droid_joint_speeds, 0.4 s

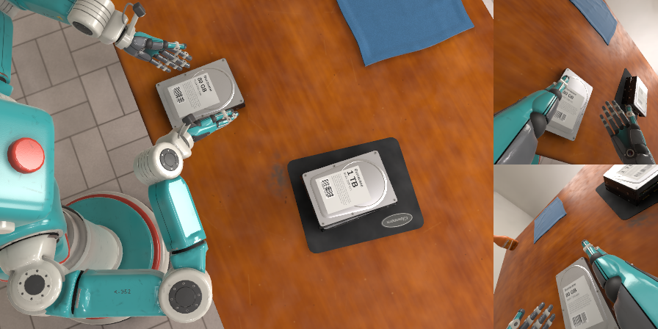R joints 95 30 -74 119 -138 66 -8, 418 55 857, 35 92 -17, 70 -38 -60, 19, tips 37 68 49, 17 95 64, 2 101 68, -12 96 64, -27 81 56. L joints 115 77 -89 124 -81 45 -50, 385 119 864, 25 -95 -17, -59 -29 76, 18, tips 36 -69 49, 18 -94 64, 3 -99 70, -12 -96 65, -26 -82 56. Torso joints 139. Camera 353 -287 1729, 10 23 -97, 92 -39 0

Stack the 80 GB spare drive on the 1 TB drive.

[0.06, -0.17, -0.08, 0.00, -0.09, 0.10, 0.17, 0.69, 0.000, 0.000, 0.000, 0.000, 0.000, 0.000, 0.000, 0.000, 0.000, 0.000, 0.000, 0.000, 0.000, 0.000, 0.000, 0.01, 0.16, 0.03, 0.03, 0.14, 0.11, -0.19, 0.73, 0.000, 0.000, 0.000, 0.000, 0.000, 0.000, 0.000, 0.008, 0.008, 0.000, 0.000, 0.000, 0.000, 0.000, 0.000, -0.004]
